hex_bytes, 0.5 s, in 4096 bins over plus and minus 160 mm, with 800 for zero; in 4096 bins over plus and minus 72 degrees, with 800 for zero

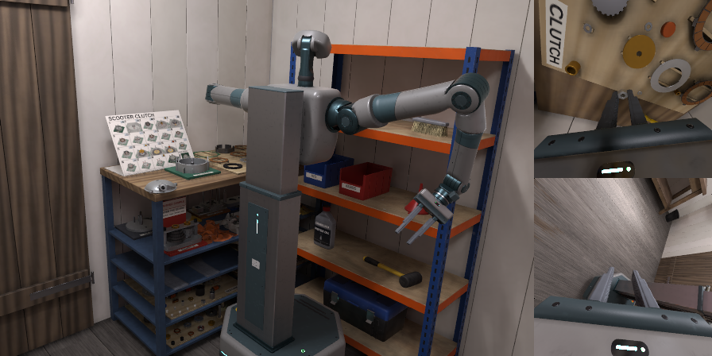R 497 603 1436, -67 71 -22, -73 -60 32, 42. L 79 544 2577, 7 92 37, -98 0 20, 21. Base. Camera 1470, 1 28 96, 100 -4 0

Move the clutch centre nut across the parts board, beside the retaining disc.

800800800800800800AAD80C7FA81D7FE80580BFFB800800800
